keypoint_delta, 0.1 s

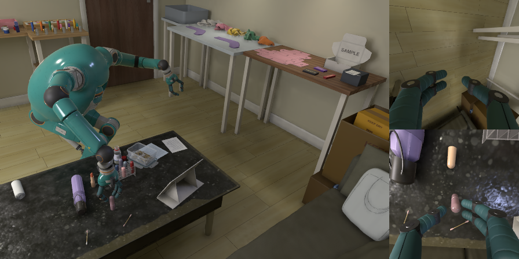R -313 947 963, 1 100 1, 70 -2 71, 27, tips 0 -23 146, 12 22 146, -12 22 146. L -57 864 1964, 49 86 12, 74 -48 46, 27, tips 0 23 145, 12 -21 146, -12 -21 146. Base. Camera 1438, 3 51 86, 100 -6 0

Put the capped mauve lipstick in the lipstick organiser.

R500507501496500497503500503t500500500i500500500m500500500 L500500500503498502497502498t500501499i500500500m500500500 B500500500
